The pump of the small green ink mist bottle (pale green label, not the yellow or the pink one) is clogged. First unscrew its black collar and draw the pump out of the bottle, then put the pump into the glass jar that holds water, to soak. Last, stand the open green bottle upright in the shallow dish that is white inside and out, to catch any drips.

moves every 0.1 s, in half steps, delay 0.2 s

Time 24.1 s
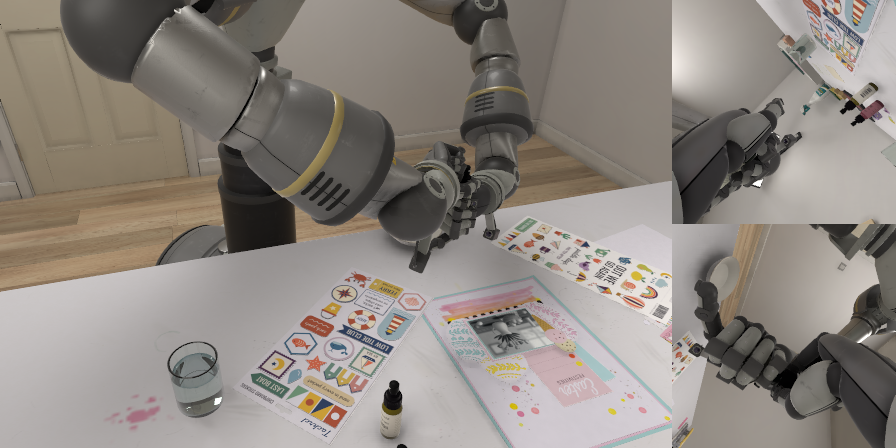C533 R549580403587524543456498590000t514536601i515542602m506539551r491535547l482535542e460520357 L546594388503493400600506503000t545416565i520461547m504471552r490472551l476463560e567543490

R496502497500470500500 L493500507500540502500
R496502497500472500500e531514509 L493498509500540502500e459524461
R496502497500476500500 L495498509500534502500r500498496e460530470
R496502497500482500500e517516507 L498500510500524502500e467526477
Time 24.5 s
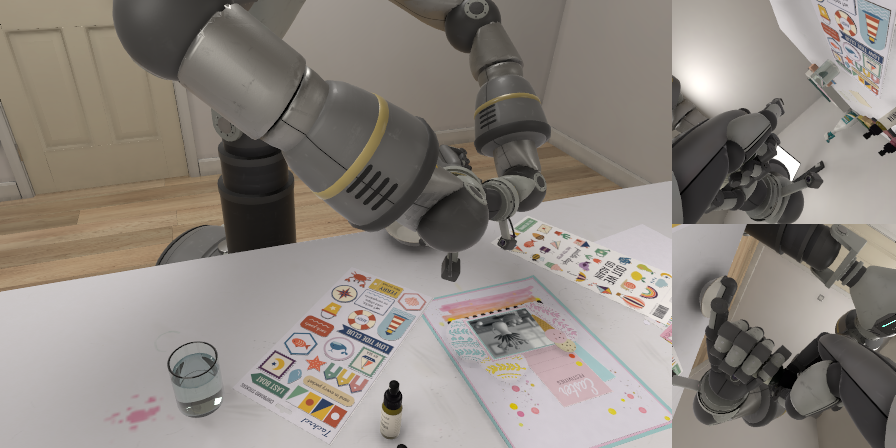C533 R549580403575524561437498578000t514536601i515542602m506539551r491536547l482535542e469520358 L542594388475494403597507475000t545416565i520461547m504472551r490472551l476464560e562545482

R497502495502490500500 Le482514487
L505500507500506502500r500498496
R496500497500500500500
R496502497
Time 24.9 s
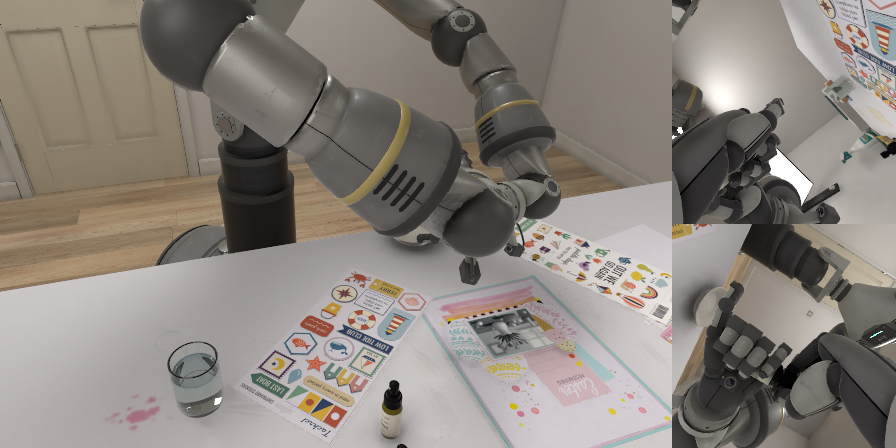C533 R548580403568524569429498570000t513536601i515542602m506539551r491536547l482535542e473523360 L540594388462494408592508462000t545416565i520461547m504472551r490472550l476464560e555549476

Rt504524487i504479488
Rt501509497i501492497m500500501 Li500499499
Rt500499500i500499500
Ri500499500 Lm500496496r500499497l500500499
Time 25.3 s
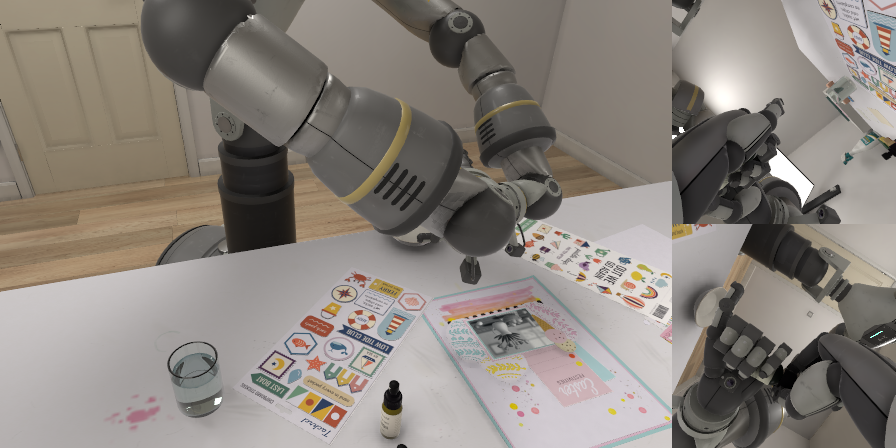C533 R548580403568524569429498570000t513535602i515543603m506539551r491536547l482535542e473523360 L540594388461494408592508461000t545416565i520461547m504472551r490472550l476464560e554550476

Ri500499499
Rt501501499
Rt500497500i500501499r500500501l500500501
Rt501491501i500508500m500498503r500500502l500499502
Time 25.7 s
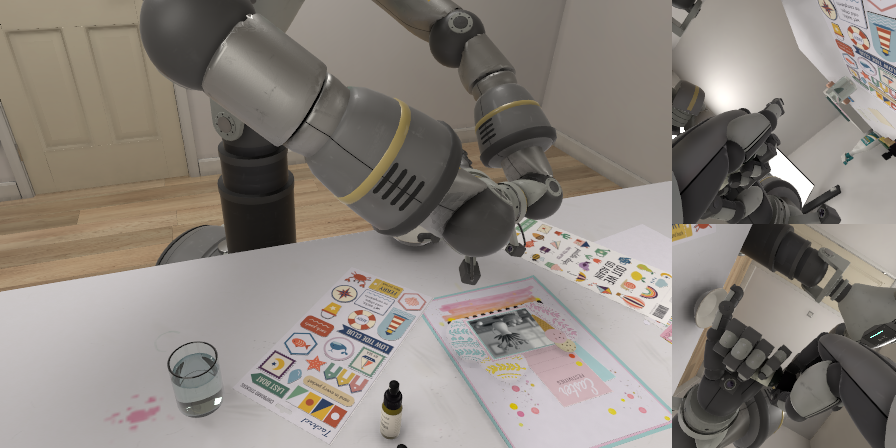C533 R548580403568525569429498570000t513532602i514546604m506539552r491536547l482535542e473523360 L540594389461494408592508461000t545416565i520461547m504472551r490473550l476464560e555550476

Rt500484502i499515501m500498506r500499503l500499504
Rt500484502i499517501m500499504r500499506l500499503
Rt499491501i499511501m500499506r500500504l501499505
Rt500498501i500503501m500500505r500500503
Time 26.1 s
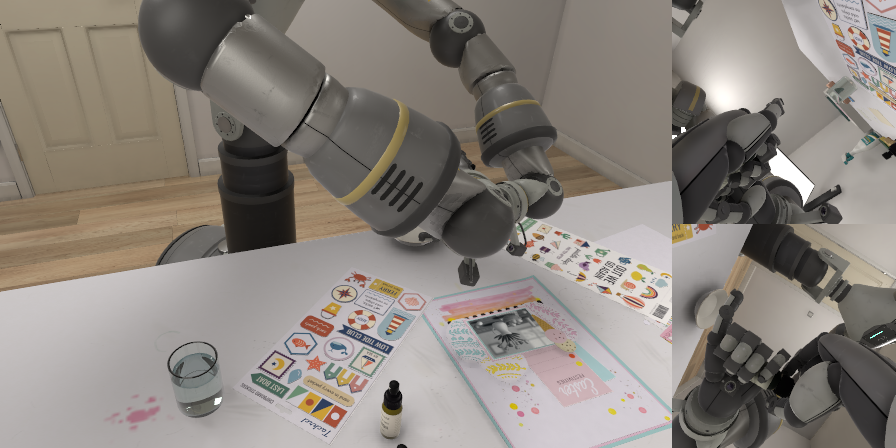C533 R548580403568525569429498570014t513521604i513557604m506537556r492535549l482534545e473523360 L541594389461494408592508461000t545416565i520461547m504472551r490473550l476464560e555550476

R498498500t500501500i500498500r500500502
R485490490500504500500i500498500
R473480480500514502500r500500501l500500501
R468478485499540504500
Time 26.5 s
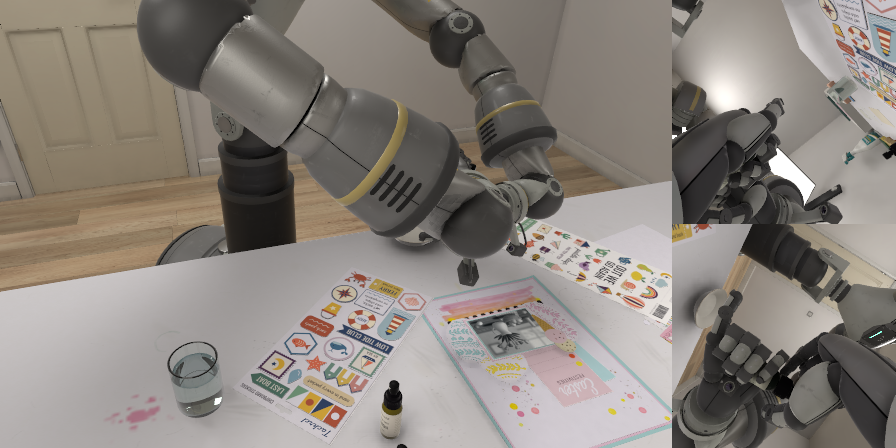C533 R547580403568524569429498571022t513516605i513563605m506537562r492535554l482533549e473523360 L541594389461493408592508461000t545416565i520461547m504472551r490473550l476464560e555550476

R470480499497568506500r500499501
R474482510497584508500
R481482515497582508500
R490490513499562508500 L500500500500498500500
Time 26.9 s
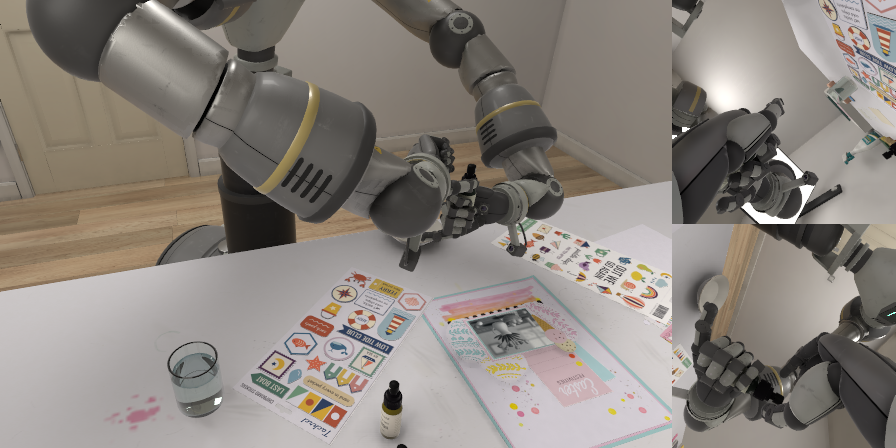C533 R542576400584527547452497588021t513516604i513563605m506537562r492534555l482533550e454520356 L541594389461493408592508461000t545416565i520461547m504472551r490473550l476464560e555550476

R497496508499540508500 L502500498500496500500
R499496504501528506500 L504500499498494500500
R499496504503524507500 L502500498498494500500
R497496504503524507500 L500500500500496500500
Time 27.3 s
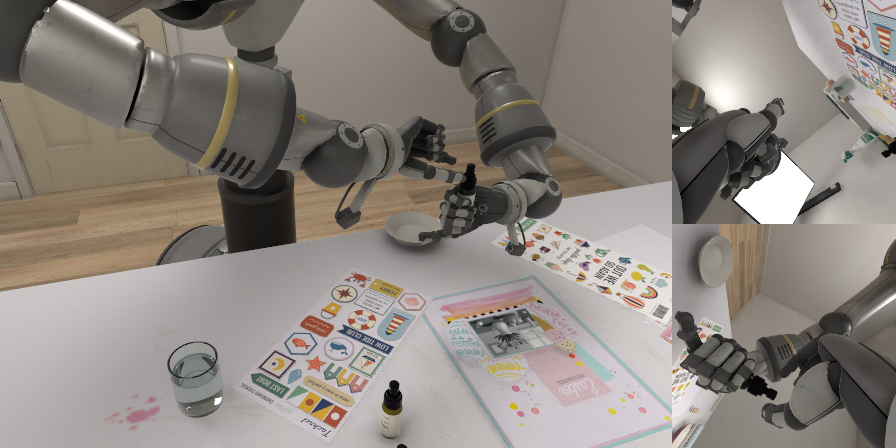C533 R540574401594533501500497600021t513516604i513563605m506537562r492534555l482533550e435520358 L541594389463493407592508463000t545416565i520461547m504472551r490473550l476464560e555549477

R499494504503526507500 L502498498500496500500
R499496506503524509500 L502500498500494500500
R499498504505520509500 L504500499500492500500e512502514
R502496502507516509500 L504500499500492500500e514502516
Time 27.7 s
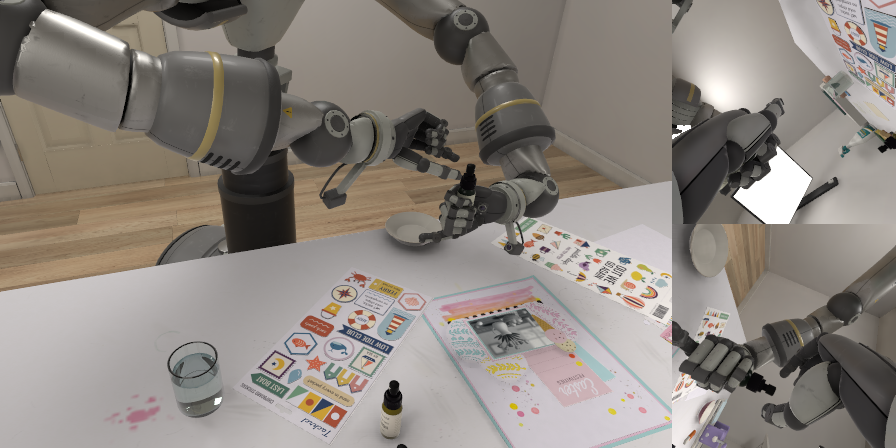C533 R540573401592537487516495599021t513516604i513563605m506537562r492534555l482533550e431523359 L542594389466492406594508465000t545416565i520461547m504472551r490473550l476464560e557549478

R502496502506516511500 L502500498500492500500
R504494501506516511500 L502498498500492500500
R502496500508518511500 L502498498500492502500
R504494501509518509500e497528508 L504500499498492502500
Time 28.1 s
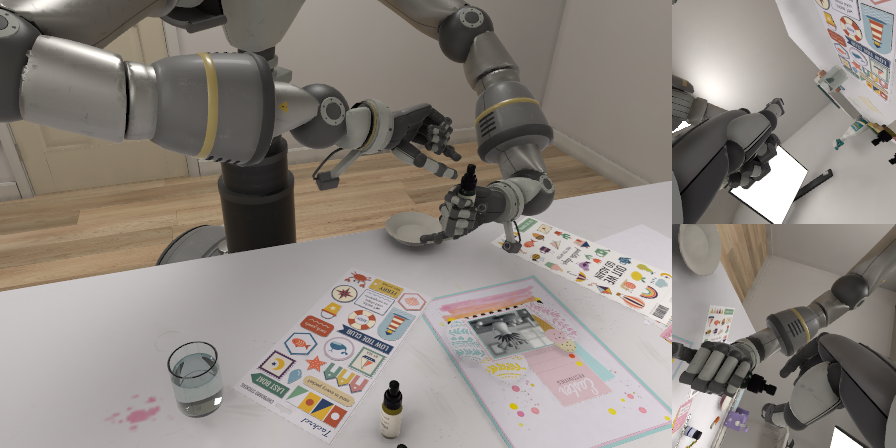C533 R540573402585547475531493595021t513516604i513563605m506537562r492534555l482533550e427530361 L543594388472492404596508472000t545416565i520461547m504472551r490473550l476464560e559549481

R504496501507518509500 L502500498500492500500
R506494499514522516500 L505498497500488500500
R512490498529534533500 L509498495498476502500
R521488495543544547500 L511500494498466502500
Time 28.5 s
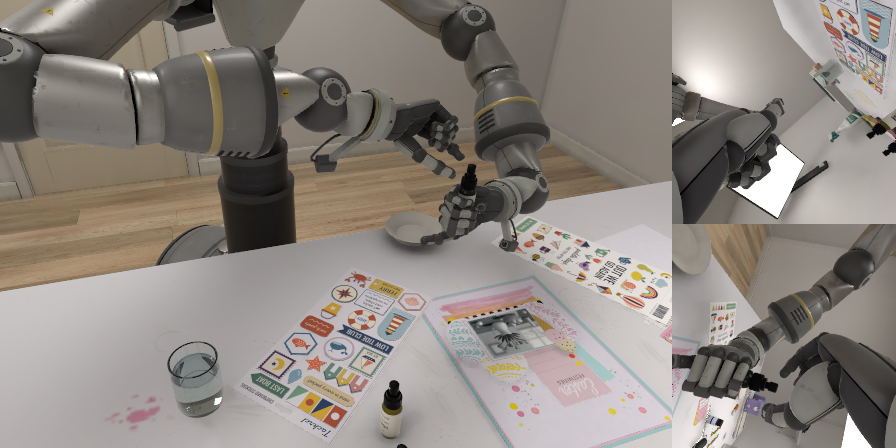C533 R540572401577555467544491589021t513516604i513563605m506537562r492534555l482533550e427535362 L543594388478492403597508478000t545416565i520461547m504472551r490473550l476464560e561549483

R525486496550546554500 L513500492498464502500
R524488492550548554500 L512498490498464502500
R522490491551550552500 L509500491498468502500
R520492491548554546500 L509498495498474500500
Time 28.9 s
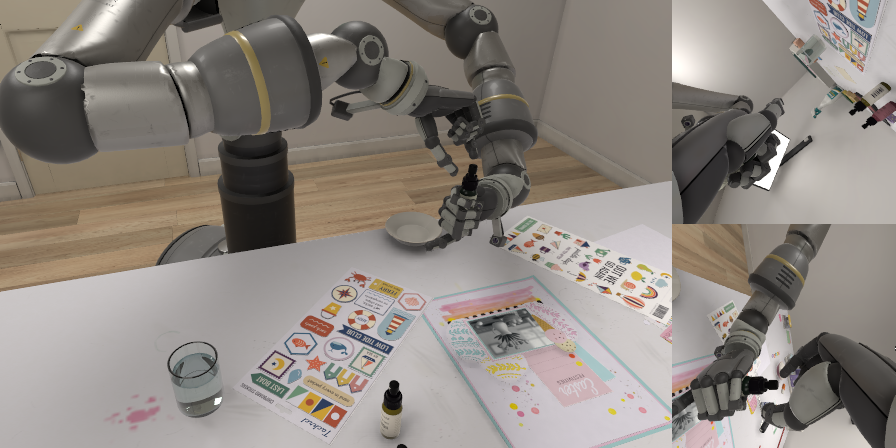C533 R543570400542586472573486566021t513516604i513563605m506537562r492534555l482533550e437540361 L547594386502490401600509501000t545416565i520461547m504472551r490473550l476464560e564550491

R517494493541564535500 L507500497498482500500
R511500494531576523500 L503500496
R505502495520584513500 L500500498500496502500
R503504496509586505500
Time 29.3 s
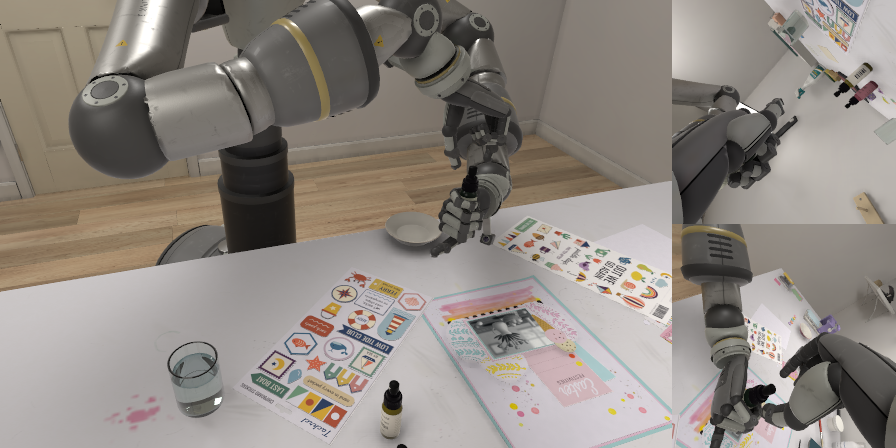C533 R546570399505600494597496525021t513516604i513563605m506537562r492534555l482533550e452545362 L549594385519488403598510518000t545416565i520461547m504472551r490473550l476464560e565554496

R502504500504588501500 L500500502500500500500
R500506500500588500500e557530521
R500508500500588500500
R500508500498584500500
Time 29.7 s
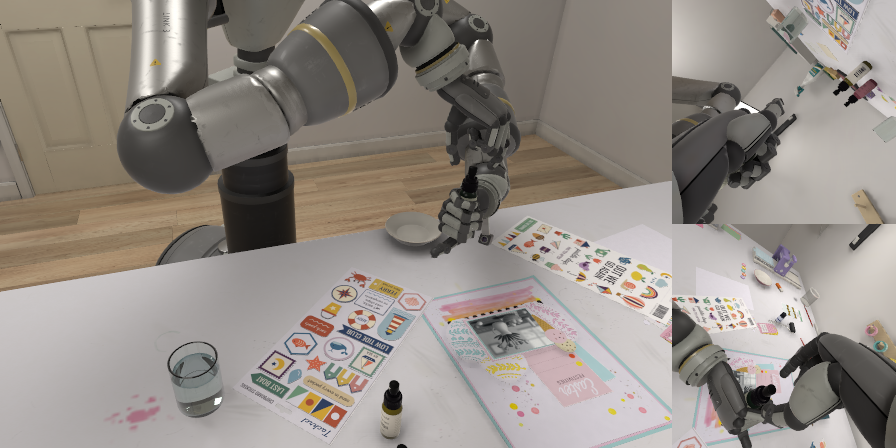C533 R546570399500600500595500470021t513516604i513563605m506537562r492534555l482533550e460550365 L549593385520488403598510519000t545416565i520461547m504472551r490473550l476464560e564555497

R500506502500572500500e559514527
R501506504500560500500e552454494
R502508502500556500500e554392466
R501508496500560500500e559364469
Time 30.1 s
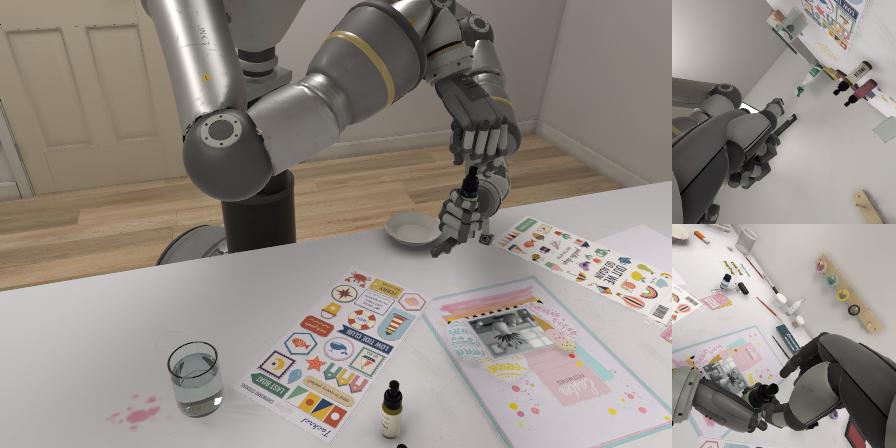C533 R547572399500600501557500418021t513516604i513563605m506537562r492534555l482533550e473556371 L549593385520488403598510519000t545416565i520461547m504472551r490473550l476464560e565555497

R499508496500564500500e559378487
R496504497500552500500e546416501
R498502498500536500500e530454505 L500500500
R500502498500518500500
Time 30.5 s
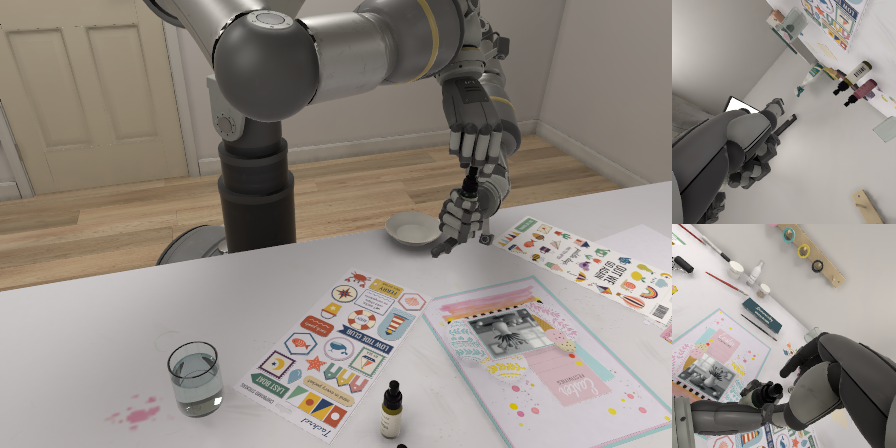C533 R547574399500600500517499401021t513516604i513563605m506537562r492534555l482533550e485532366 L549593385520488403598510519000t545416565i520461547m504472551r490473550l476464560e564555497

hold
hold
hold
R502508502502500502500t500501500i500499500e504494501
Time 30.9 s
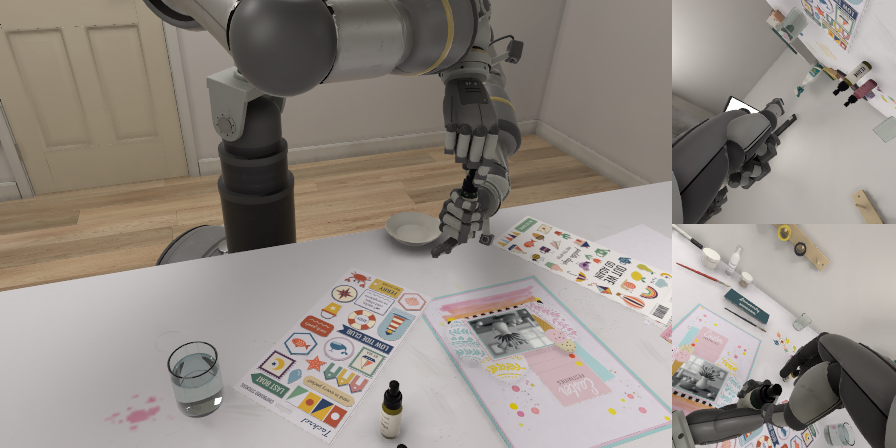C533 R546574399500600499505499400021t513516604i513563605m506537562r492534555l482533550e489526367 L549593385520488403598510519000t545416565i520461547m504472551r490473550l476464560e565555497

R504518503t500504500i500496500e506492503
R504520503
R504518503500500502500t500504500i500496500
R502512502t500504500i500496500
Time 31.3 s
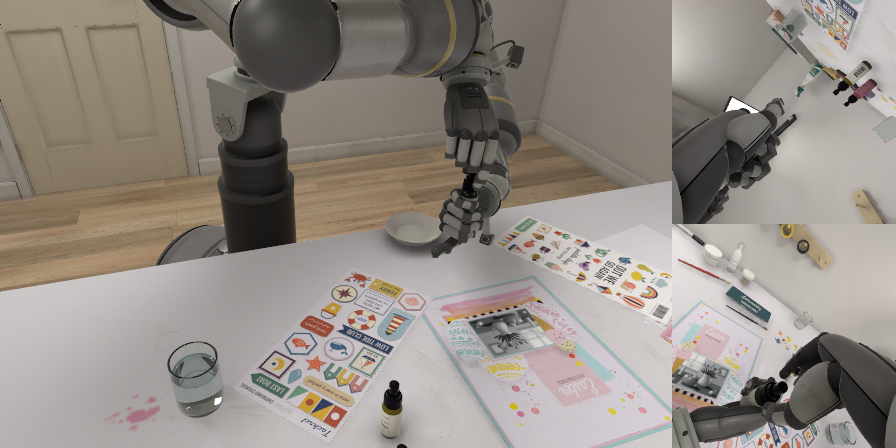C533 R547576399499600500505500400020t513517604i513562605m506537562r492534555l482533550e490525367 L549593385520488403598510519000t545416565i520461547m504472551r490473550l476464560e565555497

Rt500504500i500496500
Rt500504500i500496500
Rt500504500i500496500
Rt500504500i500496500
